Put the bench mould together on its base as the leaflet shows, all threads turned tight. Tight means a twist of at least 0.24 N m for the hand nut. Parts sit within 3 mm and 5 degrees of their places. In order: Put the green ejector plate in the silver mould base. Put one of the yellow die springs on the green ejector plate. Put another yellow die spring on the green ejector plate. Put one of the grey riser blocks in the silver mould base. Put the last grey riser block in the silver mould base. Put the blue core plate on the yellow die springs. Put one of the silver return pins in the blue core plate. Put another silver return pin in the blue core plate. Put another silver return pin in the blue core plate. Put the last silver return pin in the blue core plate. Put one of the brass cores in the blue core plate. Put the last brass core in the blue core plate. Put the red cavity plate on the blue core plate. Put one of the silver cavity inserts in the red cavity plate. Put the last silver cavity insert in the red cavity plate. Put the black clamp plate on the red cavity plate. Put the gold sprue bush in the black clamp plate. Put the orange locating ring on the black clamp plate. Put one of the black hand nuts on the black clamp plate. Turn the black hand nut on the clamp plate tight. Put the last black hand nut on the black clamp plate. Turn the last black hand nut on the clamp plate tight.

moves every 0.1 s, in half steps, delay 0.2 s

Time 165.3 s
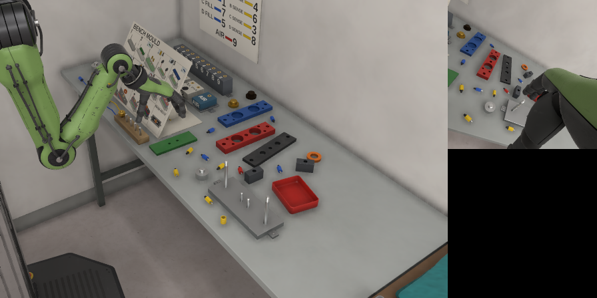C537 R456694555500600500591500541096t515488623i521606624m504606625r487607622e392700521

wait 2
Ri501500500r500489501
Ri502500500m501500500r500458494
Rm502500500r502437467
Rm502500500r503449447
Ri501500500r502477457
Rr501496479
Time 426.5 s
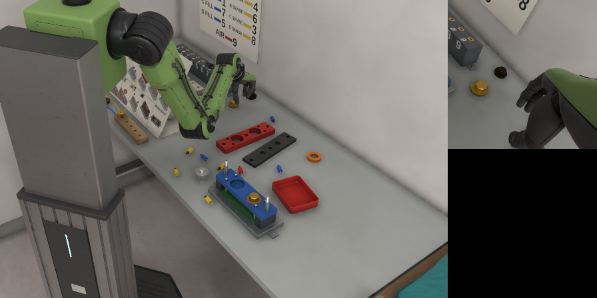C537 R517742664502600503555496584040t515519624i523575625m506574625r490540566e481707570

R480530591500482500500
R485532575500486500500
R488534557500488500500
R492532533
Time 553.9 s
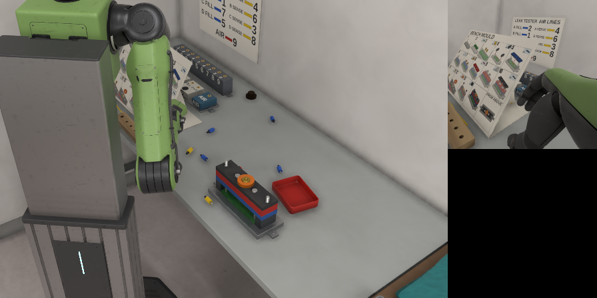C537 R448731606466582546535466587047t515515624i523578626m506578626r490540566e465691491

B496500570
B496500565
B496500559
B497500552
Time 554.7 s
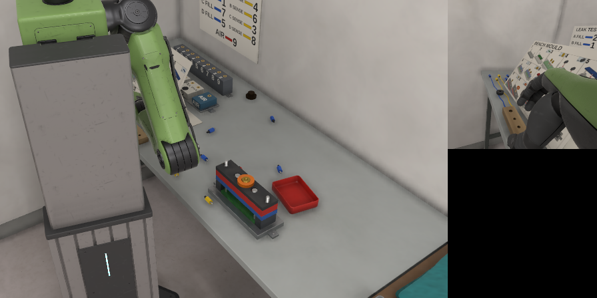C537 R418731611453582532503466594047t515515624i523578626m506578626r490540566e474691509

B499500512
hold
R501500499
hold
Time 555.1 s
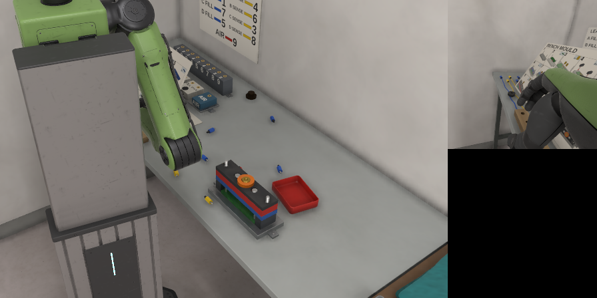C537 R414731611451582529498466594047t515515624i523578626m506578626r490540566e475691511

hold
hold
R493494521499500496500
R482488545496500490500
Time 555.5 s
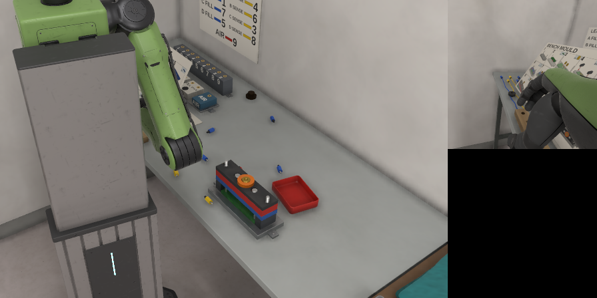C537 R414731611452583529498466594047t515515624i523578626m506578626r490540566e475691511

R473488573493500484500
R465496593490500481500
R460502603490498479500
R461506607489496477500
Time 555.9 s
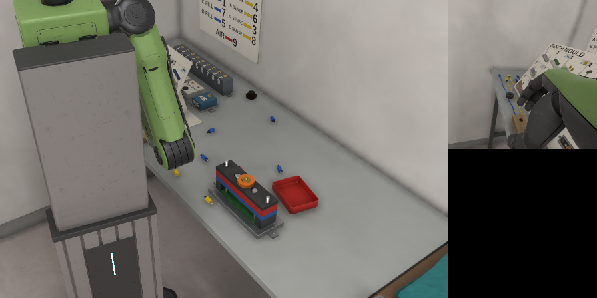C537 R409730625460588525495470595047t515515624i523578626m506578626r490540566e466701525

R463510605489494477500
R464512604488492479500
R463516605488490479500
R464522604489490480500
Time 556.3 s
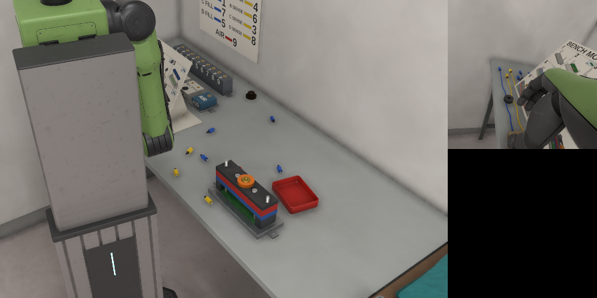C537 R401733647475595516487480597047t515515624i523578626m506578626r490540566e450709553

R464528601489488480500
R466532600489486480500
R469538591492486483500
R472546583493488484500
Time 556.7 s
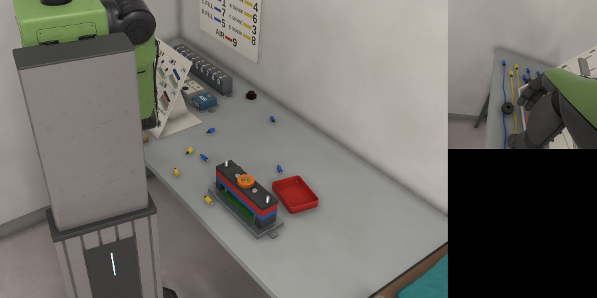C537 R393739669489599505475492597047t515515624i523578626m506578626r490540566e437705579

R481552566495490489500
R486552549497492491500
R494550528499494496500
R498540513500498497500
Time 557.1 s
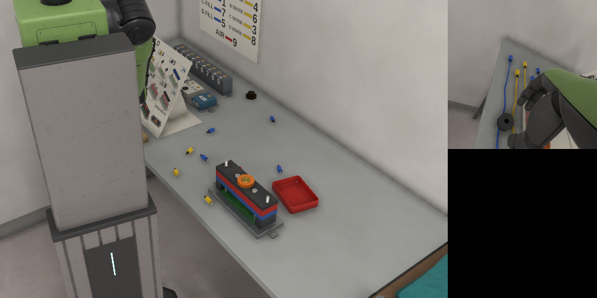C537 R388751685499600499467500594047t515515624i523578626m506578626r490540566e429697595

R501524504
R501508501
hold
R499502499500500500500
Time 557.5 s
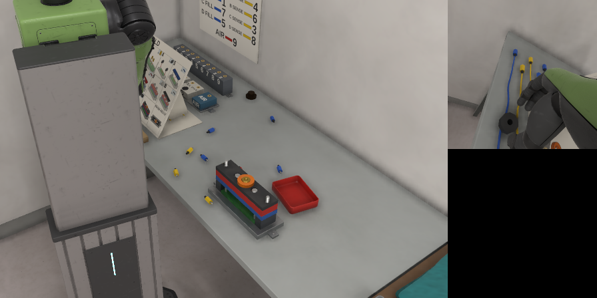C537 R388755686500600499466501594047t515515624i523578626m506578626r490540566e427695598

R499500499
R500502500
R499514501
R496524504500498500500
R493530504
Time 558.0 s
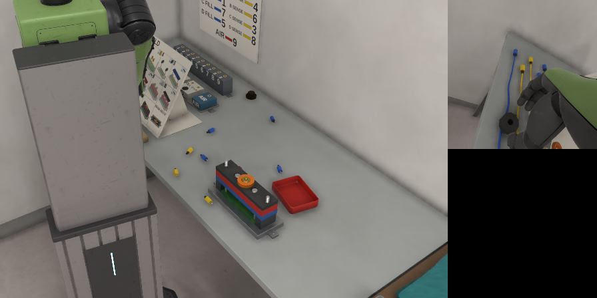C537 R388756686500600499466501594047t515515624i523578626m506578626r490540566e427694599

R494530503
R499526501
R500518500
R500508500
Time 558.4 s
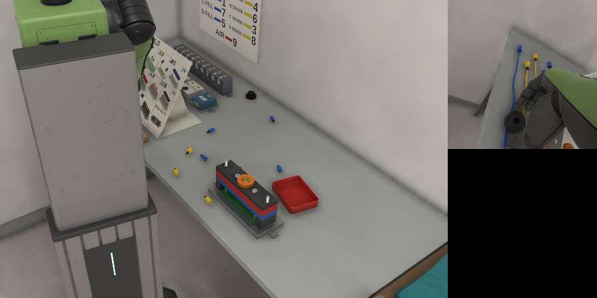C537 R387763686500600499465501594047t515515624i523578626m506578626r490540566e425692601

hold
hold
Rt500504500i500495499m500495499
Rt500512500i500487499m500487499
Rt500512500i500488500
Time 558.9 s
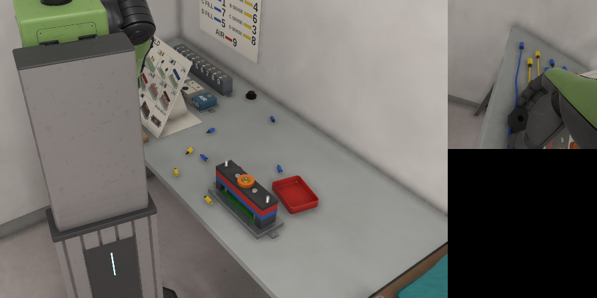C537 R387764687500600499465501594047t515516624i523578626m506578626r490540566e425692602

Rt500502500i500499500m500499500
Rt501507498i500499499m500500499r500500498
Rt501515496i499495498m500496498r500500497
R500502500t502518495i499492498m500492497
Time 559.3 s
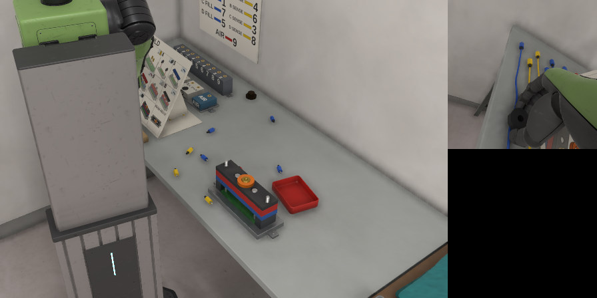C537 R387764686500600499465501594031t515524624i524570625m506570625r490540565e425692602

Ri499491498r500500497
R500500500t501517496i499489498m500490497r500500497
hold
Rr500500497
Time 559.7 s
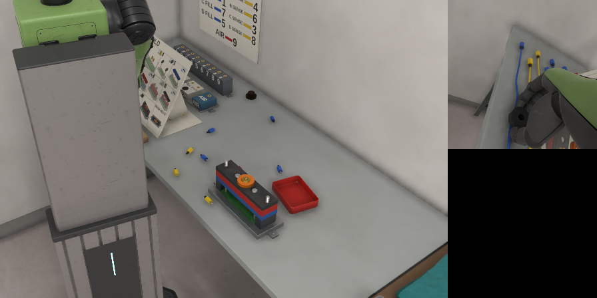C537 R387765686500600499465501594028t515526624i524569625m506569624r490540562e425692602

R500496500m500492498
R500478500r500501497
R501456499
R510436490500502500500
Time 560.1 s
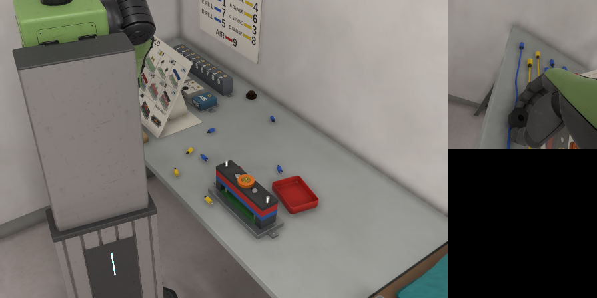C537 R387761686500600499465501594028t515525624i524568625m506568625r490541558e425692601

R522428479499504499500r500501498
R536426465499506499500
R549432453499508499500
R558440442497510497500
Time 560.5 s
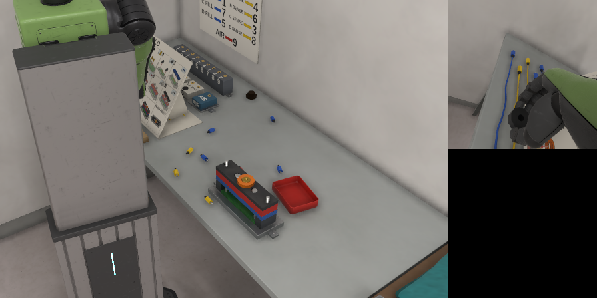C537 R391748682500600499468501595028t515525624i524568625m506568625r490542556e431698594

R563448436496512496500
R566458433496514496500
R569464430496516496500
R573470429496518496500
